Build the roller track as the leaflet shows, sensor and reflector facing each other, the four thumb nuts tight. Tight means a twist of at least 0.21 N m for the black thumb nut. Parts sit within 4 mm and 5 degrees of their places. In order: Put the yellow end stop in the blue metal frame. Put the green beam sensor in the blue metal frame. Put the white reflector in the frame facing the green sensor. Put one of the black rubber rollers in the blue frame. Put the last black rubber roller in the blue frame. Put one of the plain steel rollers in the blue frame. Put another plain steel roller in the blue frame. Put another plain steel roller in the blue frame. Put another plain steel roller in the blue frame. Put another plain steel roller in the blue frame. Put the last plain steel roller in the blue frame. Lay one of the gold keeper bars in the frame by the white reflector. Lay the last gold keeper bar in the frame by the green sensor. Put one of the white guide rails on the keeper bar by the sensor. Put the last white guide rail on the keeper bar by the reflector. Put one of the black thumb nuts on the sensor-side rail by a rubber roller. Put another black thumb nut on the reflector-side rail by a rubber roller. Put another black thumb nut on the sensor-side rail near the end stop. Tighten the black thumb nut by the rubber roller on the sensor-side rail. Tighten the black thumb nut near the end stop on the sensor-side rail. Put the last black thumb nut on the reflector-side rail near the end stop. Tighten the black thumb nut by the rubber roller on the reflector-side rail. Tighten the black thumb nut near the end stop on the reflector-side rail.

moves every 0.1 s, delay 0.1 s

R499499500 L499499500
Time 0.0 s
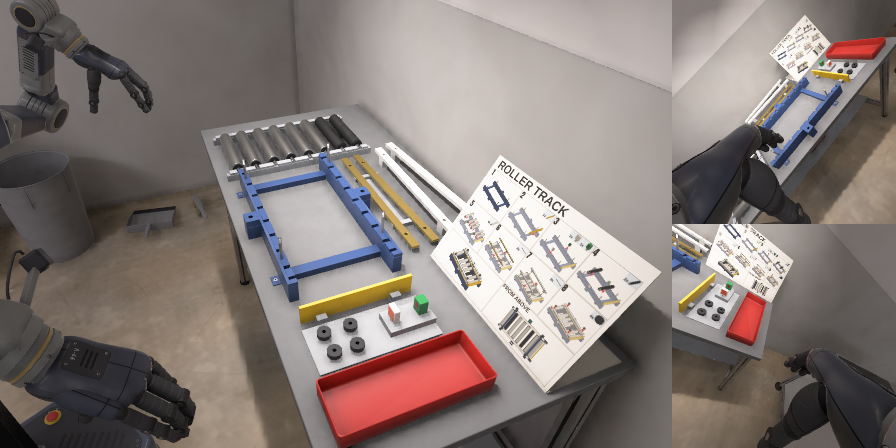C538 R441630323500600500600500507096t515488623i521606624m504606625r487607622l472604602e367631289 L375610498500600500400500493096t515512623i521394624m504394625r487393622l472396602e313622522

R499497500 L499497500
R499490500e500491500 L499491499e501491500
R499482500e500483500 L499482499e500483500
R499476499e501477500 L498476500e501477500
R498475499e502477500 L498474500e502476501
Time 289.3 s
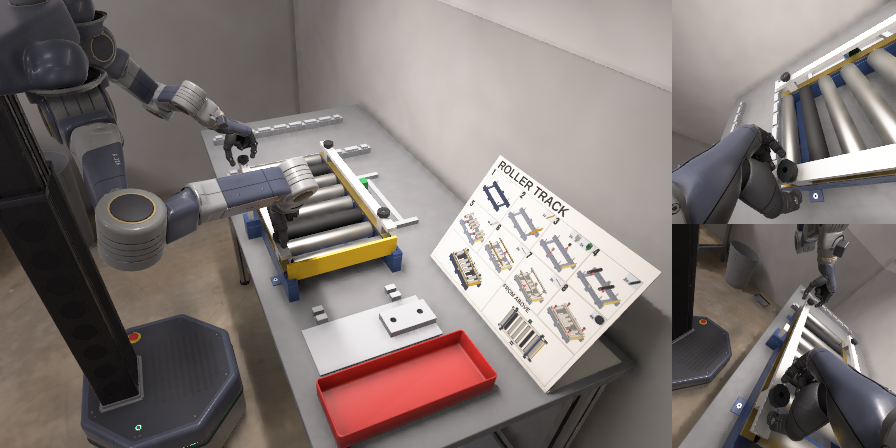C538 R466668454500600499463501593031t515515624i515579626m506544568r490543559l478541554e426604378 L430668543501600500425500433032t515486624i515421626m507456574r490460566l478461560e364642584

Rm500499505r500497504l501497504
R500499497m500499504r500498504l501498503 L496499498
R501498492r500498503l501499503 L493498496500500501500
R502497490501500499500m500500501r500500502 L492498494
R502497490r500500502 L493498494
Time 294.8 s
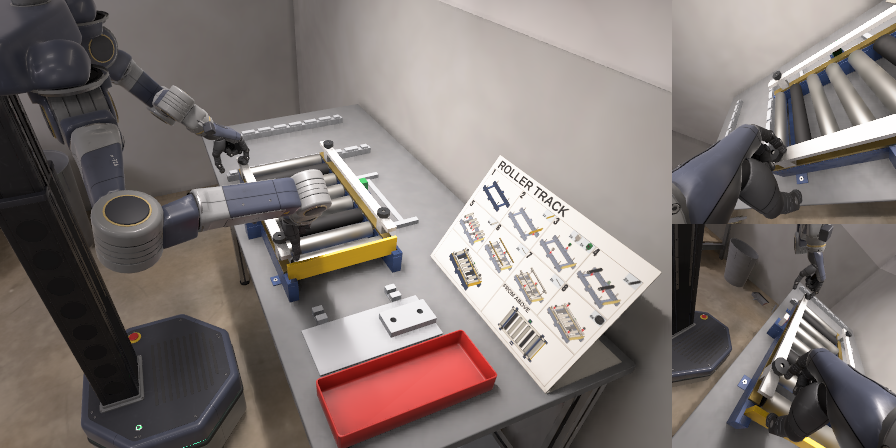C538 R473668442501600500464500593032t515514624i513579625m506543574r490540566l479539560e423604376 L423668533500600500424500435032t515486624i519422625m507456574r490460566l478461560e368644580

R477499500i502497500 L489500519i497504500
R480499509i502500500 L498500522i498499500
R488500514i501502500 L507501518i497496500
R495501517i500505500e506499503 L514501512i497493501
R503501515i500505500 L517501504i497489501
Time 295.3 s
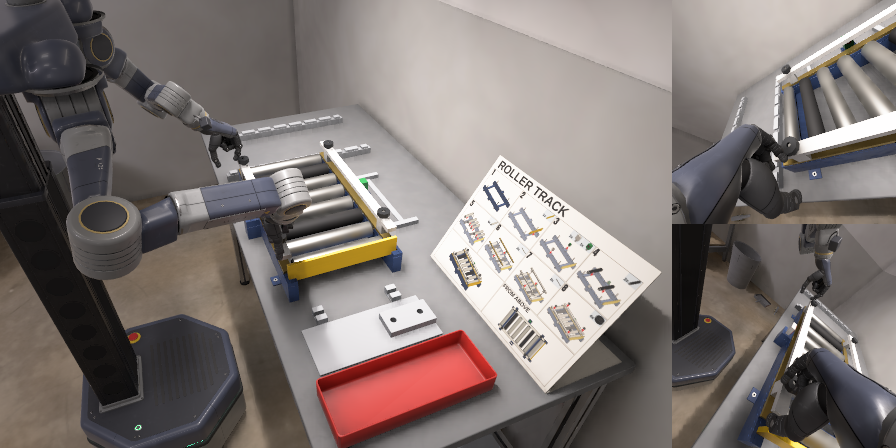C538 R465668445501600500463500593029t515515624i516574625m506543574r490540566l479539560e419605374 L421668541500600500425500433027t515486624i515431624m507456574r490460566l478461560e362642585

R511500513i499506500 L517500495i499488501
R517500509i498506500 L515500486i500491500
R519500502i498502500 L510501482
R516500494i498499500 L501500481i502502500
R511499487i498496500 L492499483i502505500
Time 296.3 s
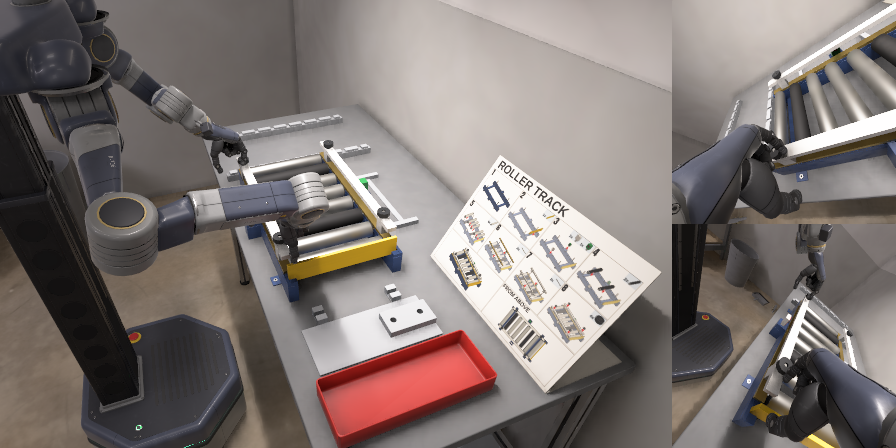C538 R472668441500600500464500593030t515514624i514576625m506543574r490540566l479539560e423604376 L422668533500600500424500435032t515486624i519422626m507456574r490460566l478461560e368643581

R480499510 L498500523i497501500e487494513
R488500515i501503500 L508501518i499497500e494495508
R496501516i500506501 L514501511i499494501e500497503
R504500515i499507501 L516500502i500493501e507499498
R510500514i498507501 L516500495i501491501e513501494
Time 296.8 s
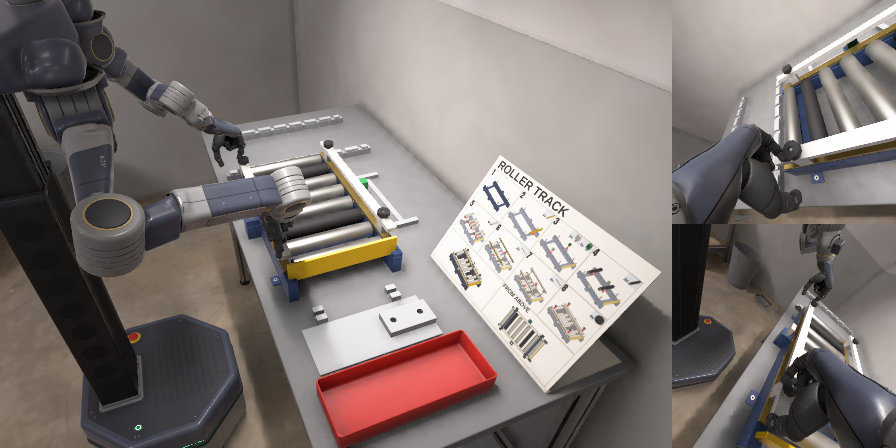C538 R464668448500600500462500592030t515515624i517576626m506543574r490540566l479539560e421604376 L424668542499600500426500433031t515486624i513423625m507456574r490460566l478461560e363641586

R509500514i498506500 L516500496e512500496
R502500514i498502499 L515500503i502500500
R496499510i499499499 L509499505i501501500
R495499505i500498500 L502499503i500502500
R496499502
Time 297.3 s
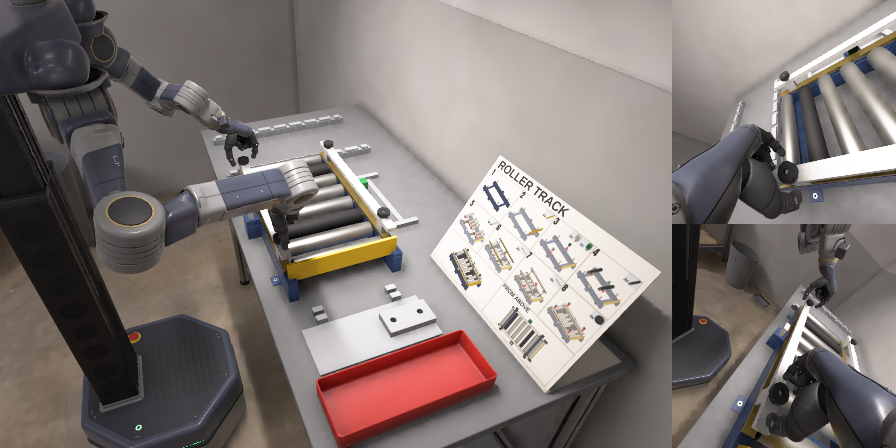C538 R467668453500600500463500593033t515514624i514581625m506543574r490540566l479539560e425605378 L431668543499600500425499433034t515486624i515419625m507456574r490460566l478461560e366640585

Ri501498500
L499500501
hold
hold
R500499497 L496499498
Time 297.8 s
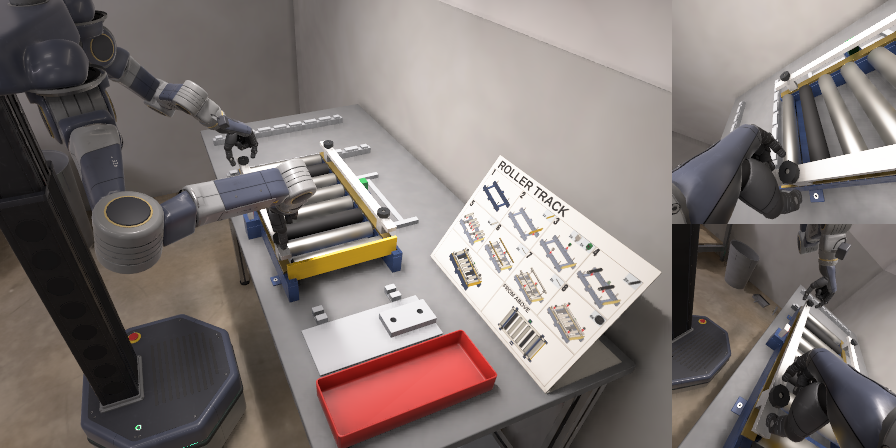C538 R466668454500600500463500593032t515514624i515579625m506543574r490540566l479539560e425605378 L431668543500600500425500433033t515486624i515420626m507456574r490460566l478461560e366640585

R502499493 L493499495
R502499491 L491500493
R502499491 L492500493
R507499494 L496500490
R513500497 L500500484i500503500
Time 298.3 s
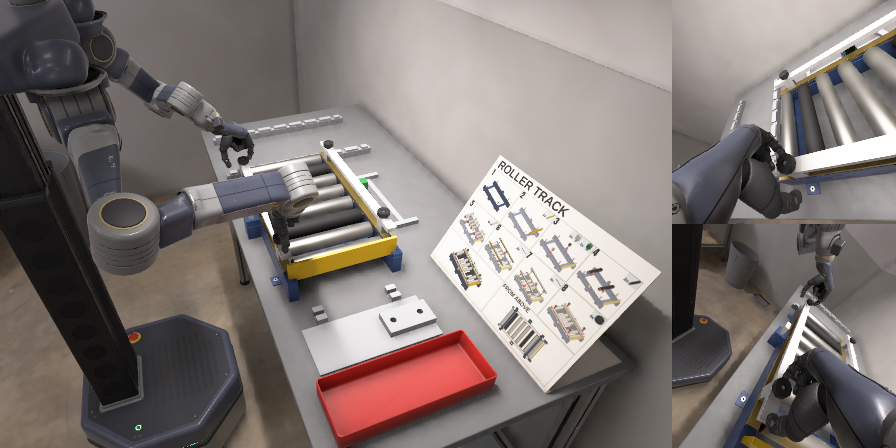C538 R468668450500600500463500593034t515514624i515583625m506543574r490540566l479539560e424605377 L428668539500600500426500433035t515486624i514416625m507456574r490460566l478461560e367642583

R515500494e509497505 L497500482i501506500
R512500487i500494500e505496502 L490500483i501509500
R504500482i500492500e497497497 L489499484i501512499
R495499480 L493498486i500514499
R486499483i502490500 L497492495i499510499
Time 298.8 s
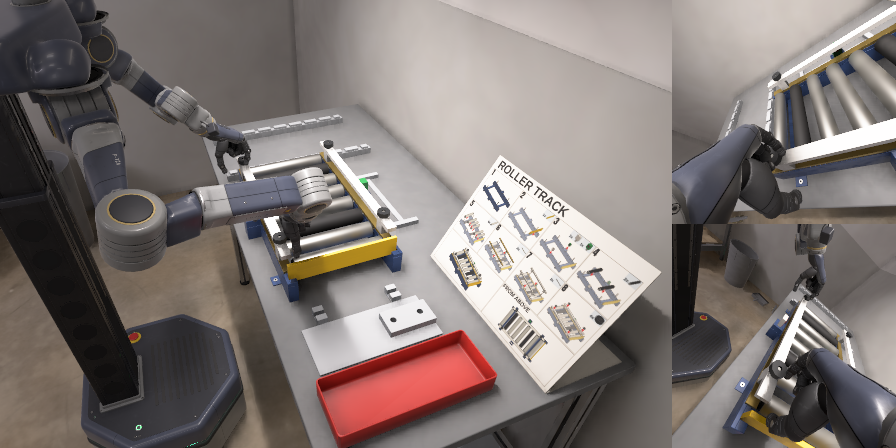C538 R474668445501600501463500593034t515514624i513583625m506543574r490540566l479539560e426604378 L426668532500600500425500434032t515486624i516422625m507456574r490460566l478461560e371644579

R479500491i503492500 L498486505i499500500e504495504
R479500502i502499501 L504488518i500496501e497492512
R483500510i500503500 L513496529i500495501e490491517
R490500515i500505500 L513503528
R498500517i499506500 L507506519
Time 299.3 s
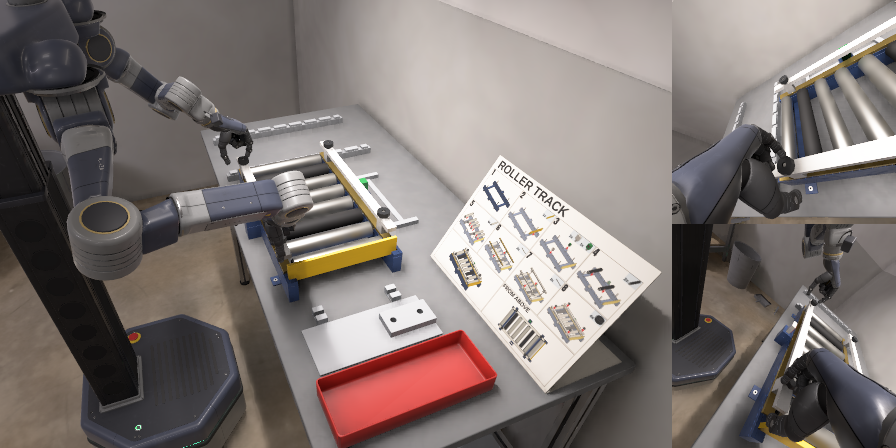C538 R465668444500600500463500593028t515515624i516572625m506543574r490540566l479539560e419605374 L430664540500600500425500433032t515486624i515422626m507456574r490460566l478461560e369641583

R505499516i499509501 L502508510i500499500
R513499514i497509501 L500510504
R519499508i497506500 L500508501
R519500500i497500499e513497507
R515500491i498497499
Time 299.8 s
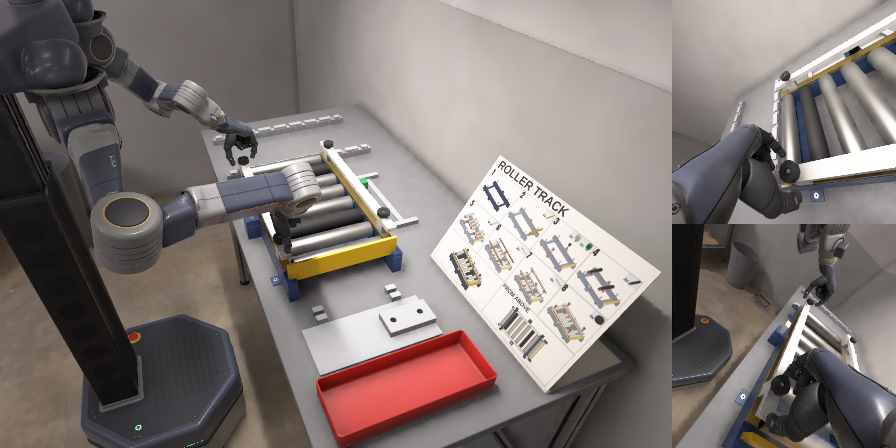C538 R470668450500600500462500593035t515515624i515585626m506543574r490540566l479539560e425606378 L430668543500600500425500433032t515486624i515421626m507456574r490460566l478461560e365641585

R509499485i499496500
R507497488i501495500
R508496494i502492500
R502492499i502493500
R494487502i501498500
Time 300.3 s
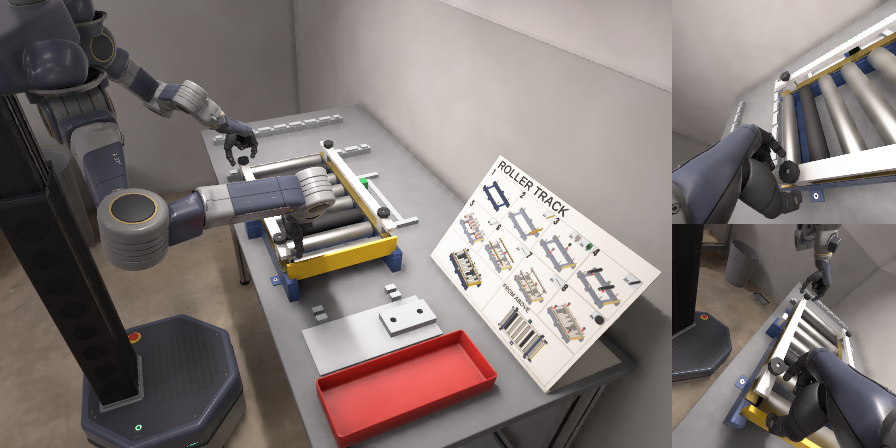C538 R475667445500600500463500593032t515514624i514579625m506543574r490540566l479539560e427604379 L431668543500600500425500433032t515486624i515421626m507456574r490460566l478461560e365641585

R485488512e497493496
R479494522e499495498
R479501521i500501500
R484506514
R491509507
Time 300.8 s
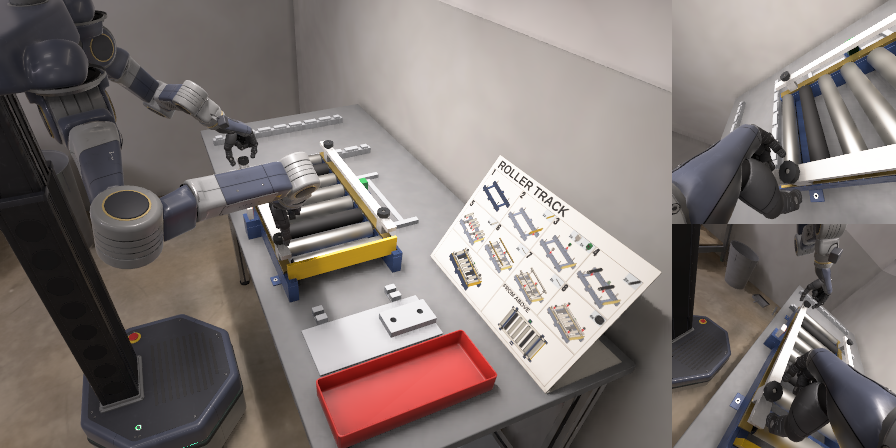C538 R467665453501600500463501593031t515515624i515579625m506543574r490540566l479539560e425603378 L430668543500600500425500433032t515486624i515421626m507456574r490460566l478461560e365641585

R496510502
R498507500
hold
hold
R499501500t500502500i500498500 L498502500t500497500i500503500
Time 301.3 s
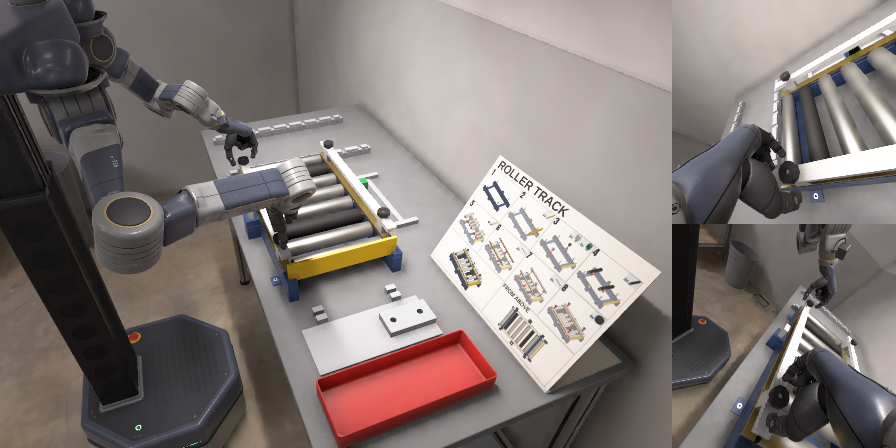C538 R466668454501600500463500593032t515515624i515579625m506543574r490540566l479539560e425605378 L431668543500600500425500433032t515486624i515421626m507456574r490460566l478461560e365641585

R499503500t500505500i500495500 L499504500t500495500i500505500
R499503500 L499503500t500495500i500505500
Rt500504500i500496500 Lt500496500i500505500
Rt500504500i500496500 Lt500496500i500505500
R499499500500501500500t500504500i500496500 L499500501499501500500i500505500
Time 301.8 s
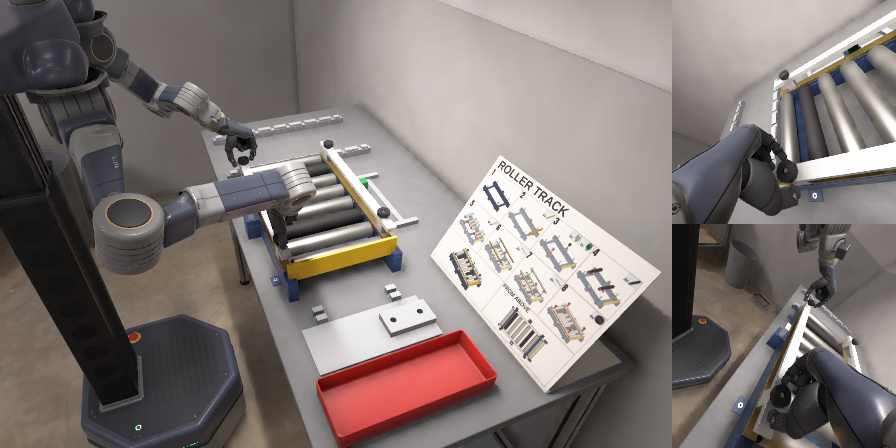C538 R466669454500600500463500593024t515520624i515574625m506543574r490540566l479539560e425606378 L430669543500600500425500433024t515480624i515427626m507456574r490460566l478461560e365641584

R499499500500506500500t500504500i500496500 L499500501500507500500t500496500i500505500
R499499501500511500500t500504500i500496500 L499499500500514500500t500496500i500506500
R499499501500512500500t500504500i500496500e492498495 L498499500500518500500t500496500i500506500e488486518
R498499500500513500500t500504500i500496500 L498499500500518500500t500496500i500501499
R498499500500513500500t500501500i500499500 L498500500500518500500t499499500
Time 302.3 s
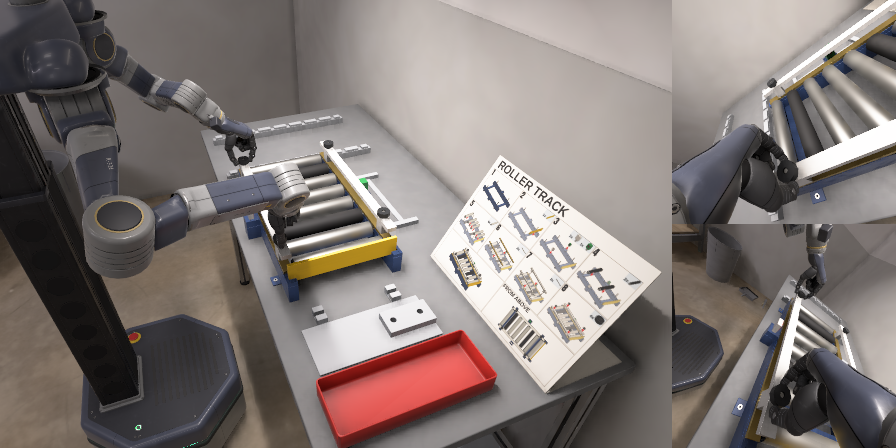C538 R466669454500600500477500597017t515524625i515569625m506543574r490540566l479539560e422606376 L430669543499600500413500450016t516475624i515433626m507456574r490460566l478461560e361638589

R499500500500513500500t502513497i502488497m500500499r500501499l500501499 L499500500499518500500t500489497i502515496m499500499r500500499l501500499
R499500501500513500500t503525492i504476492m500500497r500500497l501500497 L499499500499518500500t501477493i504528491m500500497r500500497l501500497
R499499500500513499500t503529490i504473490l501500497e492496495 L499499500500518499500t503468488i507536485
R499499500500513499500m500500497r500500497l501500497 L499499500500518499500m500500497r500500497l500500497
R499499500500513500500t504529489i503473489m500500497r500500497l501500497 L498499500499518500500t503468487m500500497r500500497e491480515
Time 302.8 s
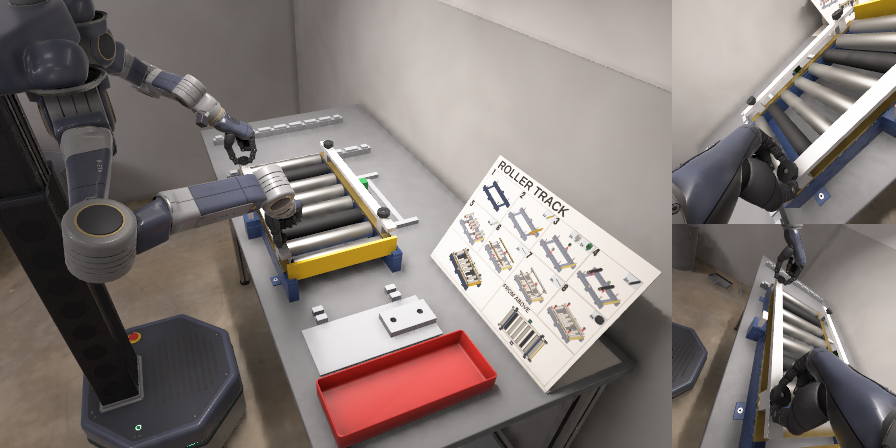C538 R466669454500600500502500600013t514527624i517566625m506543571r490540563l479539557e417605373 L431670543500600500402500482013t516474624i515435625m507456571r490460563l479461557e354631597

R499499500500513500500t506529489m500500497r500500497 L498499500499518500500m500500497r500500497l501500498
R498499500500513500500t507531488i500471487m500500497r500500497l500500498 L498499500500518500500m500500497r500500497l501499498
R497499501500513500500t510532487i496470486m500500497r500500497l500500498 L498499499500518500500
R498499501500513499500t512531487m500500497r500501498l500501498 L498499500500518500500m500500497r500499497l500500498
R499499500500513499500t513532487m500500497r499501498e497493498 L498499500499518500500
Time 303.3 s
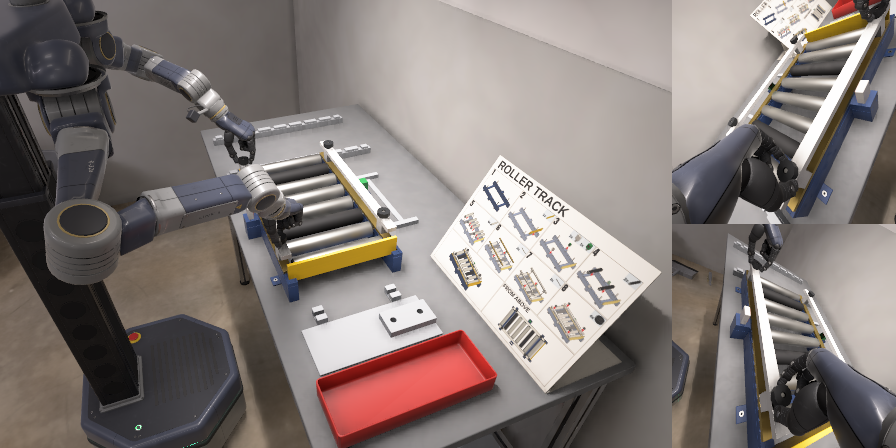C538 R466669454500600500529500596012t512527624i517565625m506543566r491540558l479539553e411603370 L431670543500600501402499520012t516472624i515434626m507456566r491459559l479460553e350618605

R500499500500513500500i503471488m500501498l500501499 L498499500499518500500t502470488m500500497l500499498
R499499500500513500500 L498499499500518500500
R498499500500512500500m500501499r500502499l500501499 L498499500500517500500m500499498r499499499l500499499e508473508
R497499501500507500500i502470487 L498499500500511500500
hold
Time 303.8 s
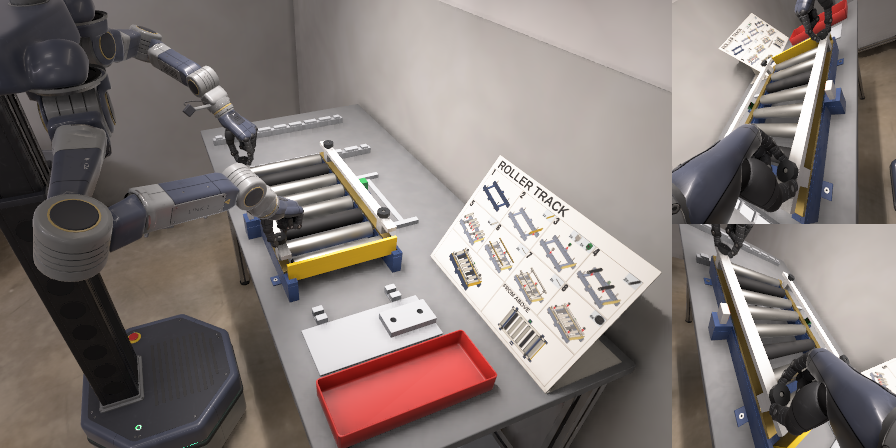C538 R466669454500600500549500587013t516527624i518566625m506545563r490542556l478541551e410600369 L431670543500600500412500548013t515473624i515434626m507455563r490458556l479459551e352606609

Lt503469488r500499499l500499499
hold
R498499500500501500500 L498499500500501500500
R498499500500508500500 L498499500500508500500
R498499500500516500500 L498499500500515501500
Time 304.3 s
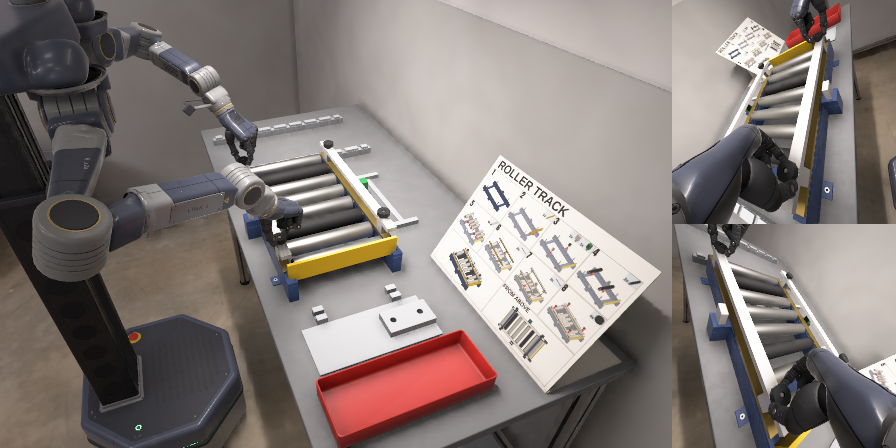C538 R466669454500600500550500586013t518527624i515566625m506545563r490542556l478541551e410600369 L431670543500600500413500550013t515473624i515434626m507455562r490457556l478458551e352605609

R498499500500519500500 L498499500500519500500
R498499500500520500500t504532487r500501499l500501500 L498499500500520500500
R498499500500520500500 L498499500500520500500
R498499500500520499500 L498499500500520500500
R498499500500520499500 L498499500500519500500
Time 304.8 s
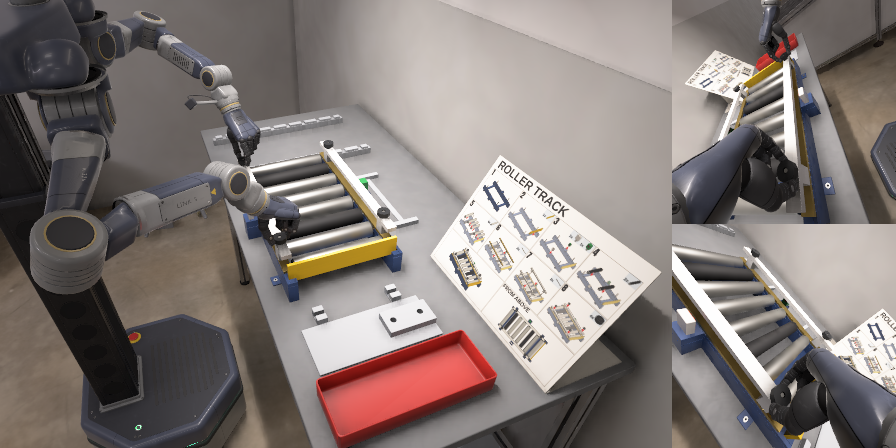C538 R466669454499600500577501564013t517527624i515566625m506545563r490543556l478542551e406607370 L431670543500600500436500577013t515473624i515434626m507455562r490457556l478458551e356598610

R498499500500519500500 L498499500500518500500
R499499500500512500500 L498499500500512500500
hold
hold
R498499500499508500500 L498499500500508500500
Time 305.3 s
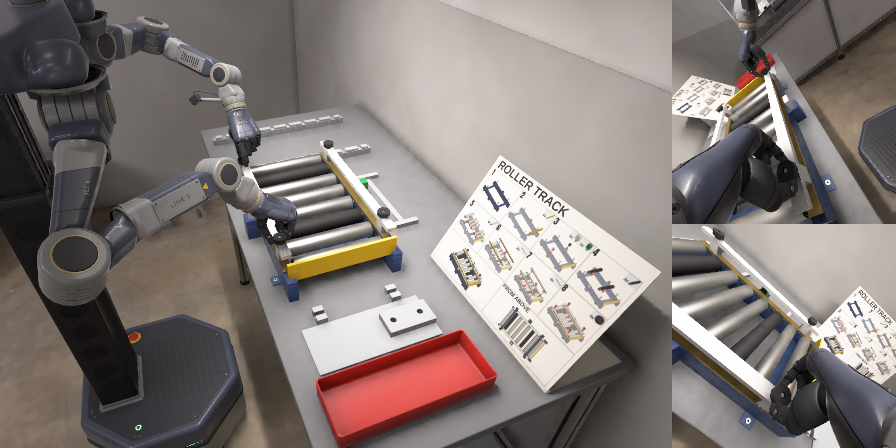C538 R466669454500600500589500546013t516527624i515566625m506545563r490543556l478542551e403617373 L431670543500600500453500588013t515473624i515434626m507455562r490457556l478458551e358601609

R498499500499516500500 L498499500500516500500e511503497
R498499500500520500500 L498499500500519500500
R498499500500520500500 L498499500501519500500
R498499500500520500500 L498499500501519500500
R498499500500520500500e510518516 L498499501500520500500
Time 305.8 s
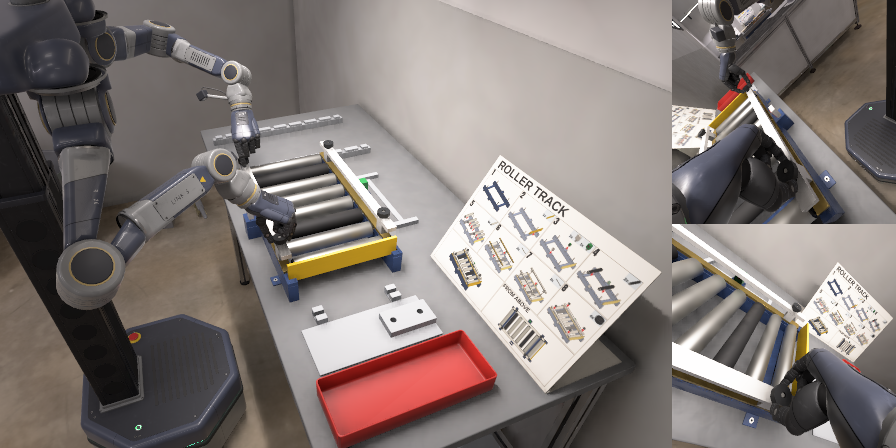C538 R466669454500600500599500514013t515528624i515566625m506545563r490543556l478542551e404629380 L431670543500600501485499599013t516473624i515434626m507455562r490457556l478458551e365604607

R498499500499520500500 L498499501500520500500
R498499499499518500500 L498499500500518500500
R498499499500512500500 L498499500501511500500e513497496
hold
hold
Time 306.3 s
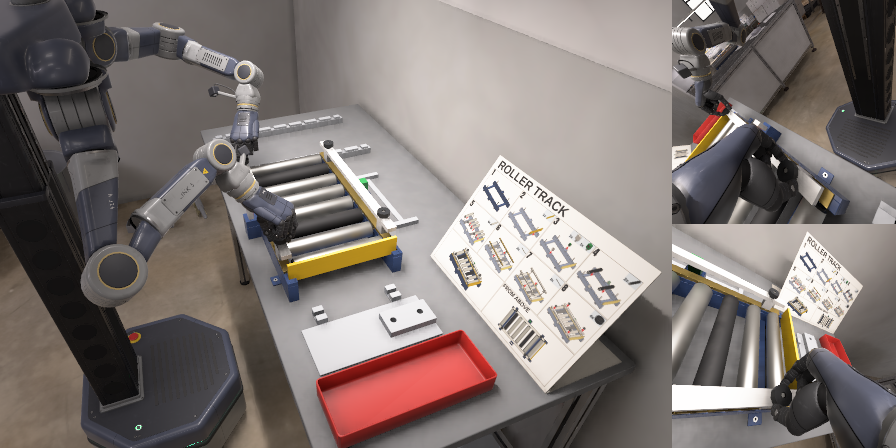C538 R466669454500600500599501489012t514528624i515566625m506545563r490543556l478542551e407635386 L431670543500600500510500600013t516473624i515434626m507455562r490457556l478458551e371604606

hold
R498499499499507500500 L498499501
R498499499499514500500
R498499499500517500500
R498499499500518500500
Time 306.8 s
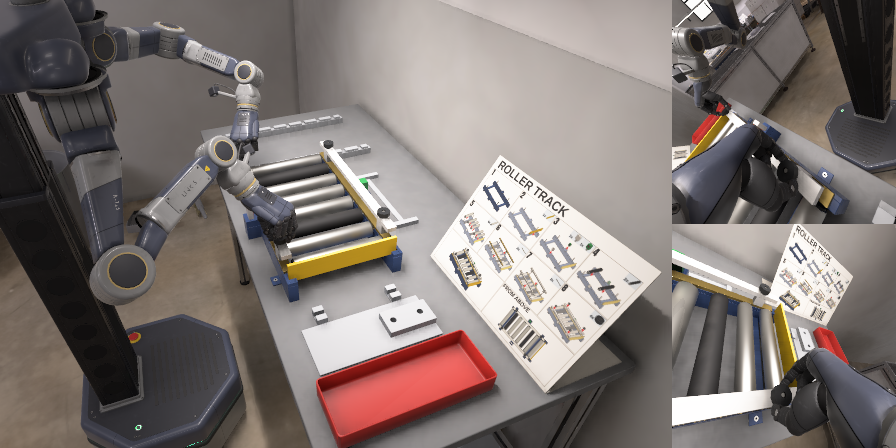C538 R466669454500600500597500477012t513528624i515566625m506545563r490543556l478542551e408638389 L431670543500600500510500600013t516473624i515434626m507455562r490457556l478458551e371604606

R498499499499518500500 L498499501500500500500
R498499499499516500500
R498499499500510500500
Rt512532487
hold
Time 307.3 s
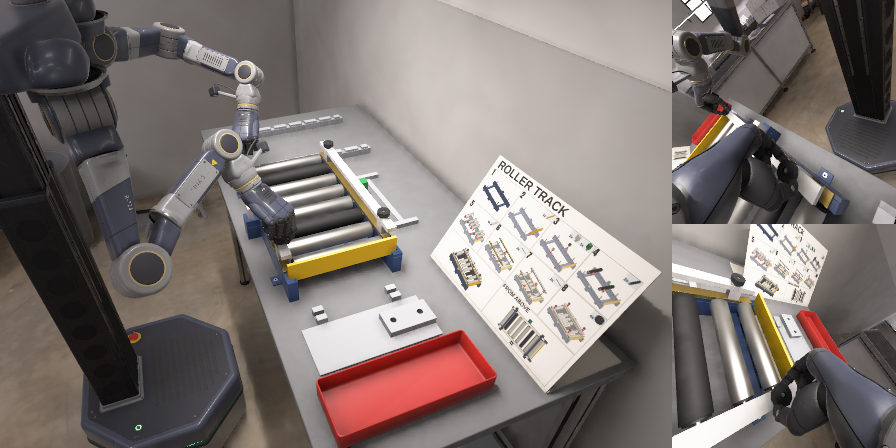C538 R466669454500600500589500454012t511528624i515566625m506545563r490543556l478542551e412643398 L431670543500600500510500600013t516473624i515434626m507455562r490457556l478458551e371604605

R498499499499501500500
hold
hold
R498498499t510525492i504477492 L498498500t502476492i505527490
Rt503509498i501492498 Lt500492498i501509498
Rt500499500i500501500 L498498501t500501500i500499500
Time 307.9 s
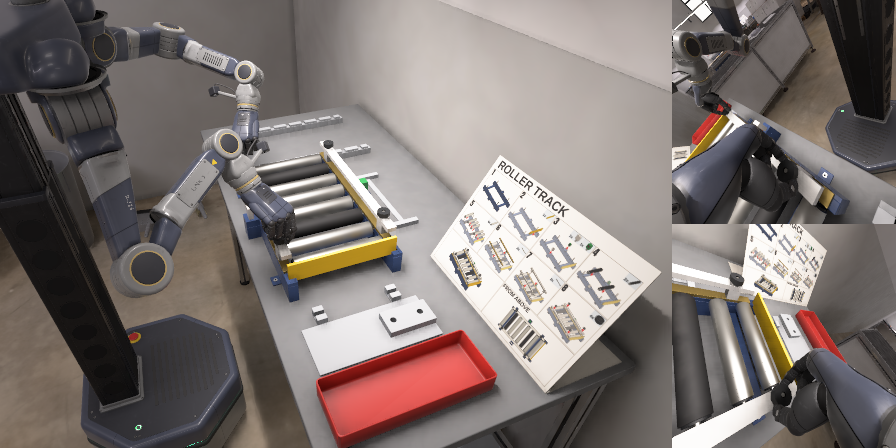C538 R466669454500600500588500453012t512528624i516566625m506545563r490543556l478542551e412644398 L431670543500600500510500600013t516473624i516434626m507455562r490457556l478458551e371604605

Rt500498500i499502500 Lt500502500i498498500
Rt500497500i499503500 Lt501503500i500498500
Rt500496500i499503500 Lt500504500i500497500
Rt502488500i500512500m500499505r500498504l501498503 Lt500510500i501489499m500501505r500500503l500502503
Rt503490500m500498507l500499503 Lt499510500m500502507r500501504l500501503
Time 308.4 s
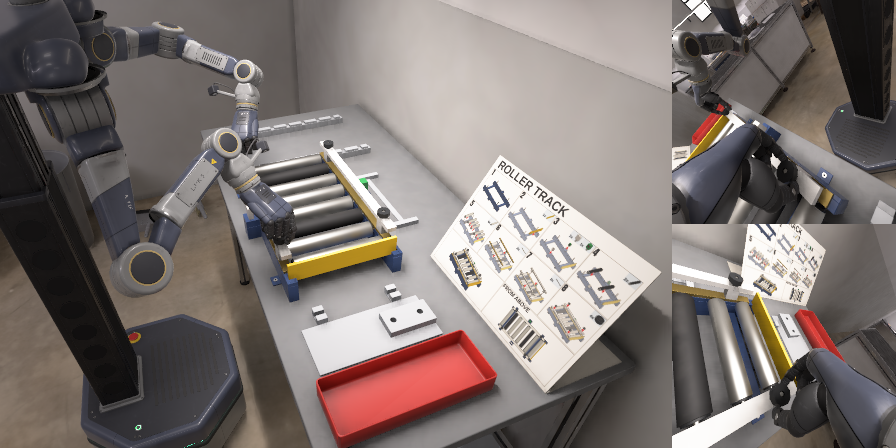C538 R466669454500600500588500453020t511523624i514571625m506545563r490543556l478542551e412644399 L430669543500600500510500600020t516478624i515429626m507455563r490457556l478458551e371604606

Ri501505500m500499507r500498507l500498505 Lm500501508r500502507l501502506
R499499500t502498500m500500506l500499503 Lt500503500i500499500m499500506r500501504l500501503
Ri500499500r500500504 L499499499m499500504r500500504
Rr500500502l500500502 L499499498m500500503r500500502l500500502
Rm500500501r500500502 Lt500499500r500500502
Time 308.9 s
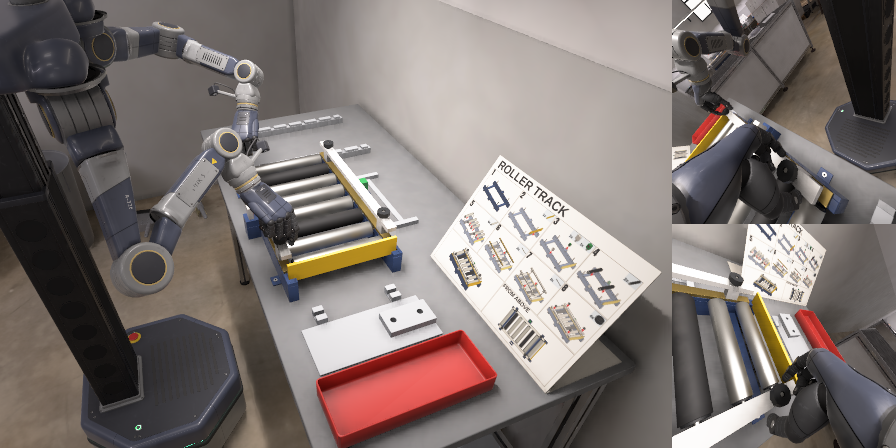C538 R466669454500600500588500453032t515514624i515579625m506543573r490540564l478540556e412644399 L430669543500600500510500600033t515486624i515421625m506457573r490459563l478460556e371604606

Lr500500502
Rl501500501 Ll501500501
Rr500500501l501500501 Lr500501501l501500501
L499500500
R499500500l500499501 L499501500l500501501
R499501500500493500500e499494491 L499501500500493500500
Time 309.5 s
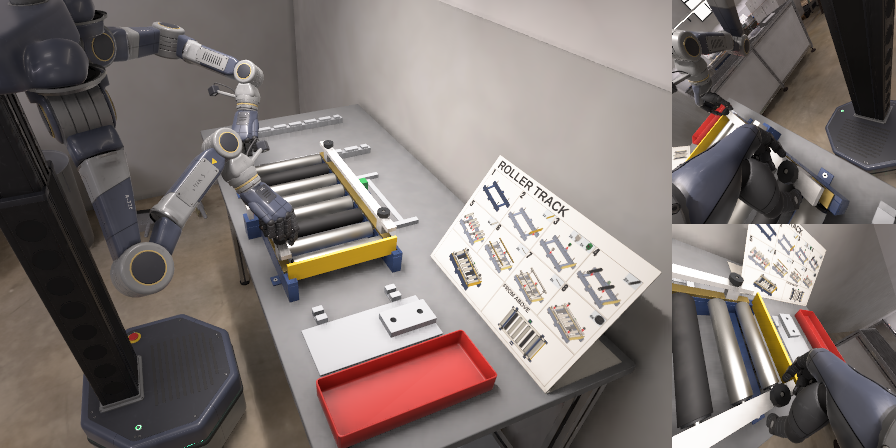C538 R466669454500600500588500453032t515514624i515579625m506543574r490540566l479540559e412644399 L430669543500600500510500600032t515486624i515421625m506457574r490460566l479460559e371604605

R499501500500481500500 L499500500500481500500
R499499499500472500500 L499499499500473500500e479496508
R498498499501469500500 L498499499500471500500
R498499499501469500500 L499499500500470500500
R499500499500470500500e488469471 L500499500500470500500e483488506
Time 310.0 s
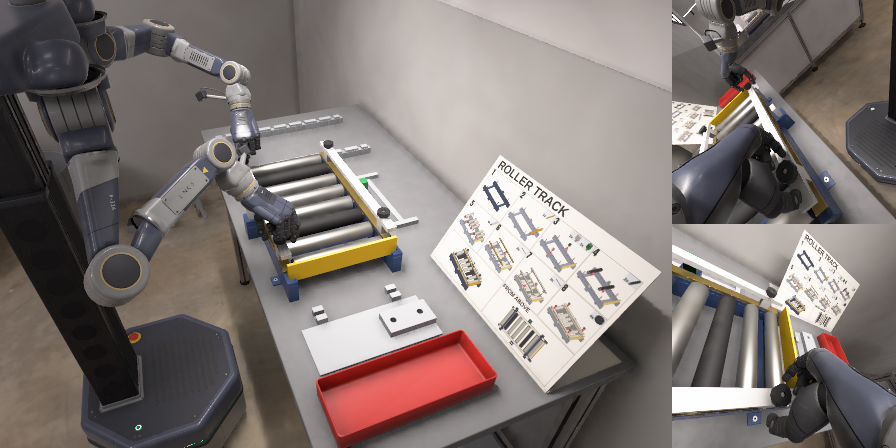C538 R466669454500600499600500499032t515514624i515579625m506543574r490540566l479539559e406633384 L430670543499600501464499593032t515486624i515421625m506457574r490460566l479461560e361602609

R500499500500477500500 L500499500500470500500
R500499500501488500500 L499500500500470500500
L499500500500470500500
L498499499500471500500
L498499499500471500500e489522498
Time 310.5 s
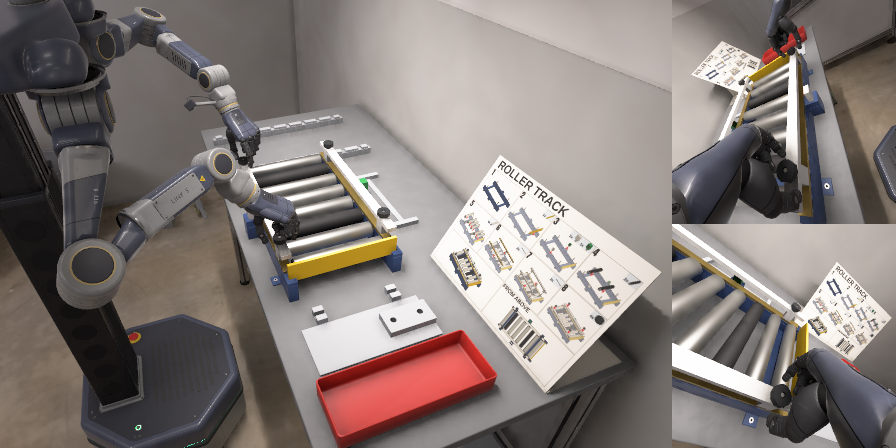C538 R466669454500600500598500521032t515514624i515579625m506543574r490540566l479539559e404626378 L430670543499600500420499560032t515486624i515421625m506457574r490460566l479461560e357596611

L499500500500470499500
L501499500500476499500
L501499500501488499500
L500500500501497500500
hold
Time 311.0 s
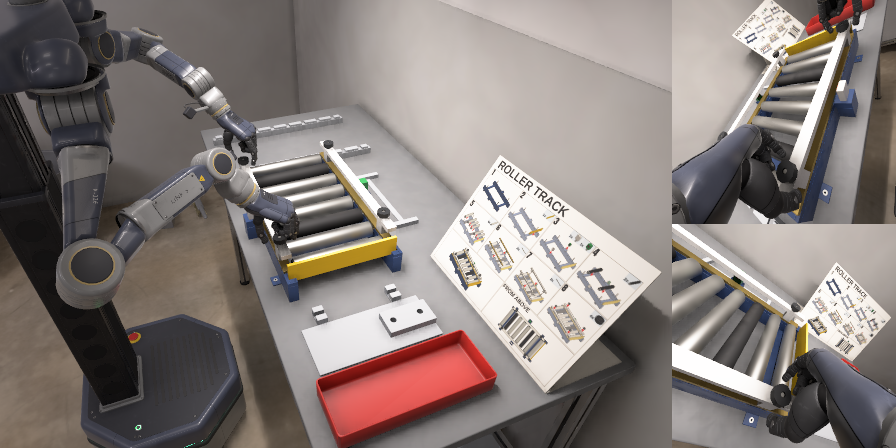C538 R466669454500600500598500521032t515514624i515579625m506543574r490540566l479539559e404626378 L430670542500600500405500531032t515486624i515421625m506457574r490460566l479461560e352609608

L499499501500500500500
hold
hold
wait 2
R499500499
hold
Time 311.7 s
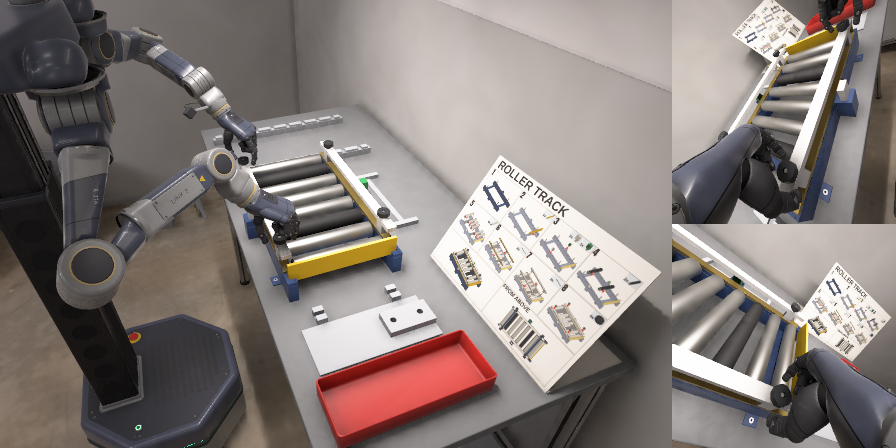C538 R466669454500600500598500521032t515514624i515579625m506543574r490540566l479539559e404626378 L430669543499600500405499531032t515486624i515421625m506457574r490460566l479461560e352609608

hold
R499500500
hold
Rt500504500i500496500 Lt500496500i500504500
Rt500505500i500495500 Lt500495500i500505500
Ri500495500 Lt500495500i500505500
Rt500504500i500495500 Lt500496500i500505500
Rt500503500i500495500 Lt500496500i500505500
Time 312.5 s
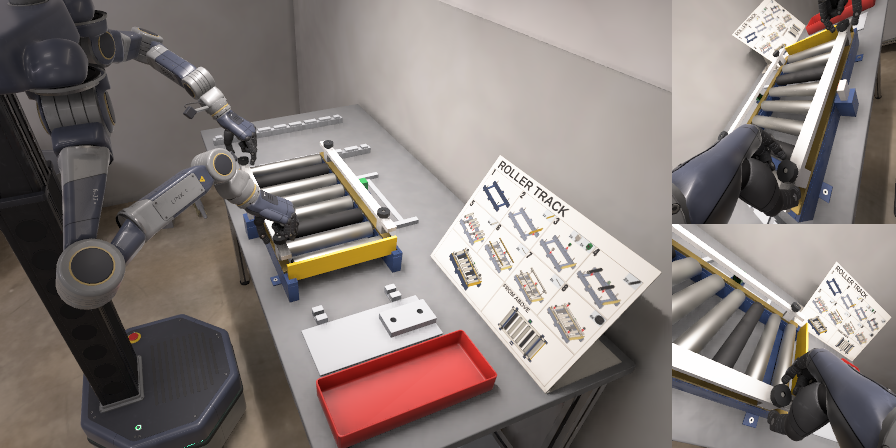C538 R466669454500600500598500521025t515518624i515575625m506543574r490540566l479539559e404626378 L430669543499600500405499531025t515481624i515426625m506457574r490460566l479461560e352609608

Rt500503500i500495500 Li500505500
Rt500503500i500495500 Lt500497500i500505500
Rt500503500i500495500 Lt500496500i500505500
Rt500503500i500498500 Li499500500
Rt500503501i500501500 Lt500499500i500499500
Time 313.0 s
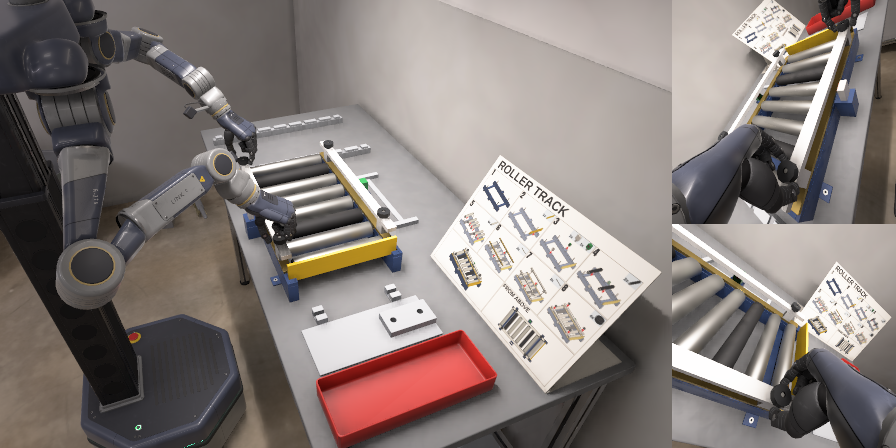C538 R466669454500600500598500520018t515523624i515568626m506543574r490540566l479539559e404626378 L431669543499600500405500531017t516476624i515431626m507457574r490460566l479461560e352609608

Rt500504501i500501500 Lt501489498i502514497m500500499r500500499l500499499
Rt500504500 Lt502477493i504527491m500500497r500500497l501500497
Rt500502499i500498499 Lt503468488i506535485l501500497
Rt501514496i502486496m500500499r500500498l500501499 Lm500500497r500500497l501499497
Rt503526491i504474491m500500497r500500497l501500497 L499500500t502471489i506531487m500500497r500500497l501499497
